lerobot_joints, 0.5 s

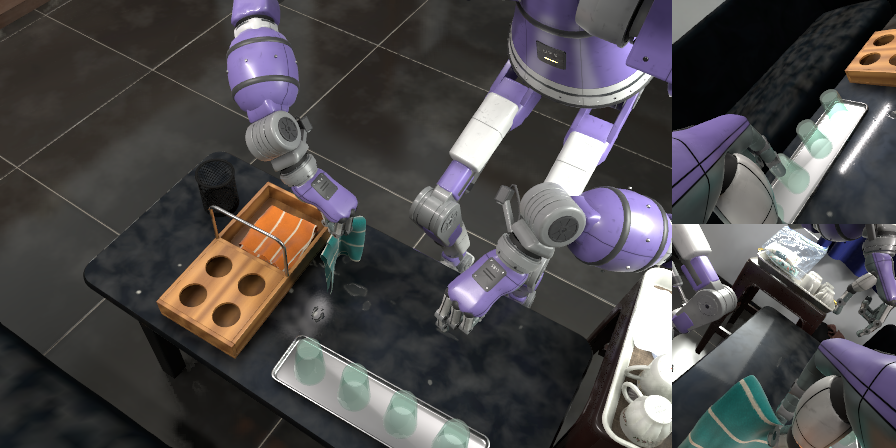R joints 97 63 -97 105 113 -41 -78, 401 -171 576, -1 7 -100, -10 99 8, 0, tips 14 33 125, 17 47 124, 7 45 63, -10 43 56. L joints 45 34 -33 129 17 -79 29, 446 104 624, 0 0 -100, -94 33 0, 35, tips 15 -12 124, 15 -81 125, 7 -44 74, -10 -41 66. Torso joints 230. Base. Camera 958 252 1485, -49 -38 -79, -61 79 0
{"right_j1.pos": 97.5, "right_j2.pos": 62.8, "right_j3.pos": -96.6, "right_j4.pos": 104.7, "right_j5.pos": 112.6, "right_j6.pos": -41.2, "right_j7.pos": -77.6, "right_grip.pos": 0, "right_thumb_x.pos": 14.0, "right_thumb_y.pos": 33.2, "right_thumb_z.pos": 124.7, "right_index_x.pos": 17.3, "right_index_y.pos": 47.3, "right_index_z.pos": 124.3, "right_middle_x.pos": 6.7, "right_middle_y.pos": 44.7, "right_middle_z.pos": 62.8, "right_ring_x.pos": -9.8, "right_ring_y.pos": 42.6, "right_ring_z.pos": 55.7, "left_j1.pos": 45.2, "left_j2.pos": 33.8, "left_j3.pos": -33.4, "left_j4.pos": 129.4, "left_j5.pos": 16.8, "left_j6.pos": -78.9, "left_j7.pos": 28.5, "left_grip.pos": 36, "left_thumb_x.pos": 15.1, "left_thumb_y.pos": -12.5, "left_thumb_z.pos": 124.1, "left_index_x.pos": 15.4, "left_index_y.pos": -81.2, "left_index_z.pos": 125.3, "left_middle_x.pos": 6.7, "left_middle_y.pos": -43.8, "left_middle_z.pos": 74.0, "left_ring_x.pos": -9.8, "left_ring_y.pos": -40.6, "left_ring_z.pos": 66.0, "t1.pos": 230.3, "forward.pos": 0.0, "left.pos": 0.0, "turn_left.pos": 0.0}

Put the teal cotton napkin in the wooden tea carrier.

{"right_j1.pos": 91.5, "right_j2.pos": 67.3, "right_j3.pos": -91.4, "right_j4.pos": 89.2, "right_j5.pos": 130.9, "right_j6.pos": -51.8, "right_j7.pos": -103.9, "right_grip.pos": 0, "right_thumb_x.pos": 17.1, "right_thumb_y.pos": 52.1, "right_thumb_z.pos": 118.6, "right_index_x.pos": 20.0, "right_index_y.pos": 32.0, "right_index_z.pos": 117.9, "right_middle_x.pos": 6.7, "right_middle_y.pos": 44.4, "right_middle_z.pos": 63.4, "right_ring_x.pos": -9.8, "right_ring_y.pos": 42.6, "right_ring_z.pos": 55.6, "left_j1.pos": 45.2, "left_j2.pos": 33.8, "left_j3.pos": -33.5, "left_j4.pos": 129.3, "left_j5.pos": 16.7, "left_j6.pos": -78.8, "left_j7.pos": 28.5, "left_grip.pos": 36, "left_thumb_x.pos": 15.2, "left_thumb_y.pos": -12.5, "left_thumb_z.pos": 124.2, "left_index_x.pos": 15.4, "left_index_y.pos": -81.3, "left_index_z.pos": 125.3, "left_middle_x.pos": 6.6, "left_middle_y.pos": -43.9, "left_middle_z.pos": 74.0, "left_ring_x.pos": -9.8, "left_ring_y.pos": -40.6, "left_ring_z.pos": 65.5, "t1.pos": 230.7, "forward.pos": 0.0, "left.pos": -0.1, "turn_left.pos": 0.0}
